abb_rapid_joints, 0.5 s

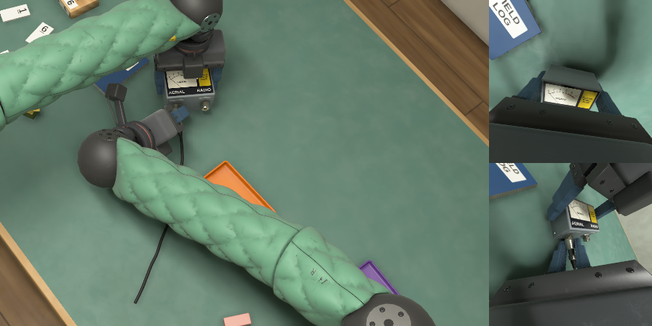R joints 95 37 -114 103 -151 79 -134, 921 -205 30, 77 -35 -54, 24 -62 75, 17. L joints 89 -11 -97 31 -81 86 -117, 990 -206 28, -7 -3 -100, 37 -93 0, 85. Torso joints 554. Camera 286 -304 1184, 45 -3 -89, 21 -97 13
T_ROB_R: MoveAbsJ [95.1,36.8,-113.5,103.1,-150.7,78.9,-134.1], vmax, fine, tool0;
T_ROB_R: g_MoveTo 17.0;
T_ROB_L: MoveAbsJ [88.7,-10.9,-97.4,30.6,-81.1,86.5,-117.0], vmax, fine, tool0;
T_ROB_L: g_MoveTo 84.9;
Set_torso [553.7];

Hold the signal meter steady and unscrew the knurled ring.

T_ROB_R: MoveAbsJ [95.4,35.4,-115.5,102.9,-153.7,82.2,-134.8], vmax, fine, tool0;
T_ROB_R: g_MoveTo 0.0;
T_ROB_L: MoveAbsJ [88.6,-11.2,-97.5,30.1,-81.2,86.7,-117.0], vmax, fine, tool0;
T_ROB_L: g_MoveTo 74.9;
